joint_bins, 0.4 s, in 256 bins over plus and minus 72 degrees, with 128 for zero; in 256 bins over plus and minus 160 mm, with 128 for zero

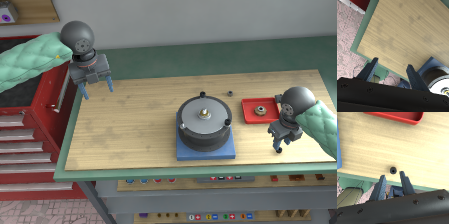R joints 109 88 -95 118 97 -102 12, 569 -573 67, 0 0 -100, 31 -95 0, 34. L joints 120 26 -97 94 -63 94 -99, 740 -4 249, 0 0 -100, 23 -97 0, 70. Torso joints 468. Camera 57 -214 930, 64 0 -77, -10 -99 -8

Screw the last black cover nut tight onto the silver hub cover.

127 128 128 128 127 129 128 78 128 128 128 128 128 128 128 163 128
